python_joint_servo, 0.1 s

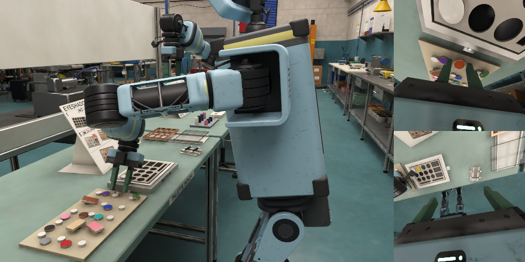R joints 109 40 -66 110 -74 115 -105, 389 -187 356, 0 0 -100, 0 -100 0, 110. L joints 95 24 -111 98 72 -95 -6, 431 185 32, 4 46 -89, -99 -7 -8, 34. Torso joints 500. Base. Camera -89 964 467, 30 -92 -26, -95 -31 0
right.servo_j([1.902, 0.698, -1.147, 1.921, -1.291, 2.006, -1.836])
right.gripper.move(0.110)
left.servo_j([1.665, 0.411, -1.929, 1.710, 1.264, -1.649, -0.104])
left.gripper.move(0.034)
torso.move(0.500)
base.move(0.000, 0.000, 0.000)

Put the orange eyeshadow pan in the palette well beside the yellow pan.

left.servo_j([1.660, 0.414, -1.931, 1.706, 1.261, -1.646, -0.102])
